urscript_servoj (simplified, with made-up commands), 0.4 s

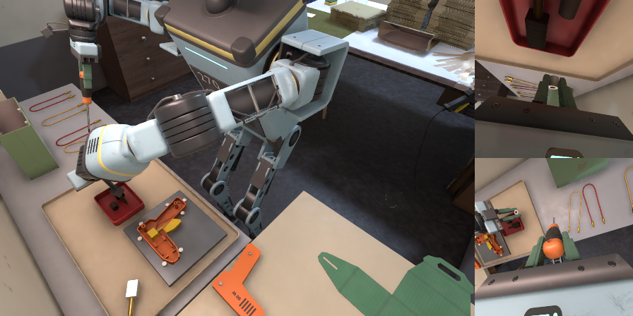R joints 125 78 -81 138 -90 88 -110, 391 -305 269, 34 7 -94, -13 -98 -12, 32. L joints 122 -1 -129 74 -35 22 129, 533 -127 73, 5 -62 -79, 100 3 4, 19. Torso joints 424. Base. Camera 606 555 712, -50 -49 -71, -70 71 1
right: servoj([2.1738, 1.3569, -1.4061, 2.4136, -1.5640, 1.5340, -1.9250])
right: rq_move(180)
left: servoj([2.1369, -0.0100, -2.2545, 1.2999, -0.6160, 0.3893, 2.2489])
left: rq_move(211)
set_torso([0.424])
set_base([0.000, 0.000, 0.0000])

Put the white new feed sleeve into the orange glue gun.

right: servoj([2.1745, 1.3565, -1.4055, 2.4139, -1.5637, 1.5349, -1.9242])
right: rq_move(253)
left: servoj([2.1097, 0.1982, -2.1521, 1.4634, -0.8308, 0.4017, 1.7796])
left: rq_move(223)
